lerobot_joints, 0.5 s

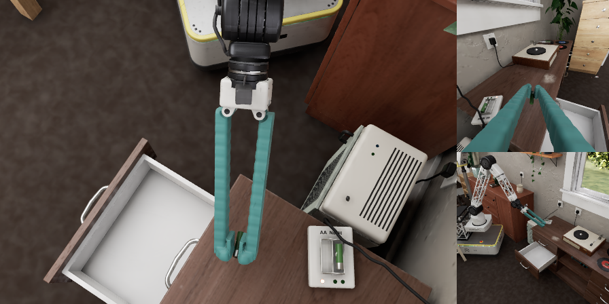R joints 17 26 127 0 -29 11, 983 -278 674, 80 -24 -56, -39 -91 -17, 10. Torso joints 100. Camera 1024 -308 1486, -26 7 -96, 23 97 1
{"j1.pos": 16.7, "j2.pos": 25.6, "j3.pos": 127.5, "j4.pos": 0.2, "j5.pos": -29.3, "j6.pos": 11.4, "grip.pos": 5, "t1.pos": 100.2}

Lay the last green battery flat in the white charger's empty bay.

{"j1.pos": 10.4, "j2.pos": 26.4, "j3.pos": 129.0, "j4.pos": -4.7, "j5.pos": -36.1, "j6.pos": 16.3, "grip.pos": 4, "t1.pos": 100.2}
